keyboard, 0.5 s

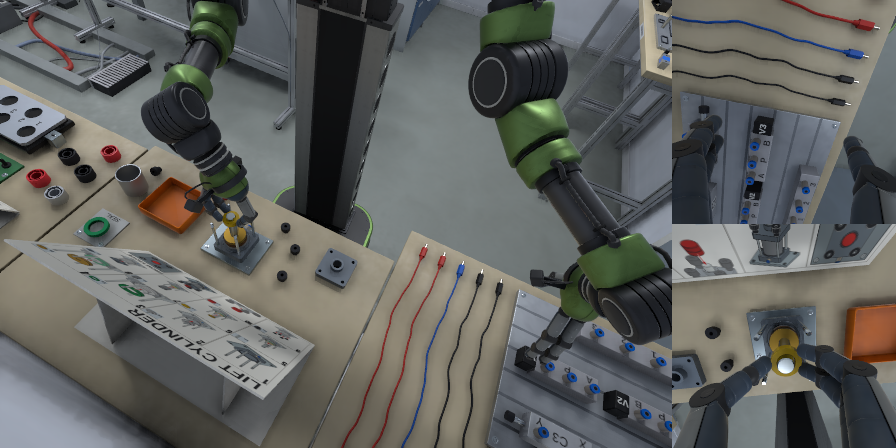R -149 606 417, -2 100 0, -89 -2 45, 26, tips 0 -21 145, 12 22 146, -12 22 147. L 435 586 224, 0 100 0, 36 0 93, 126, tips 0 75 145, 12 -74 147, -12 -74 147. Base. Camera 726, 9 82 56, 99 -10 0

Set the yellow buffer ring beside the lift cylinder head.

R> d63 r23 s14 x15
